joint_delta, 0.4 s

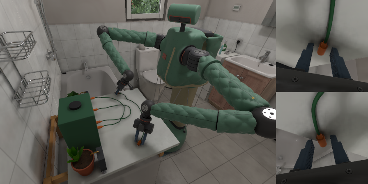R joints 101 24 -122 129 -118 88 -32, 585 -63 821, 39 -31 -87, 63 78 0, 34. L joints 85 78 -106 131 -136 80 -78, 607 461 821, 38 33 -86, -65 76 0, 34. Torso joints 615. Base. Camera 826 881 1511, -35 -74 -58, -91 40 3

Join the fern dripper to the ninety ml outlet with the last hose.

R496499498499494499502501 L497499499498496497502500 B500500500
